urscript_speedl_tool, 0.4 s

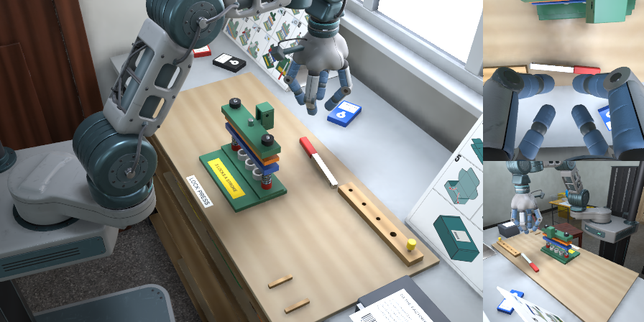R 149 621 905, 0 100 0, 36 1 93, 37, tips 0 -28 158, 28 0 158, 0 28 158, -28 0 158. Base. Camera 826, -1 66 75, 100 2 0

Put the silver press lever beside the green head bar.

speedl(in_tool([-0.038, 0.021, 0.097, 0.00, 0.00, 0.19]), a=5)
rq_move(196)
set_thumb([0.000, 0.000, 0.000])
set_index([0.000, 0.000, 0.000])
set_middle([0.000, 0.000, 0.000])
set_ring([0.000, 0.000, 0.000])
set_base([0.000, 0.000, 0.000])
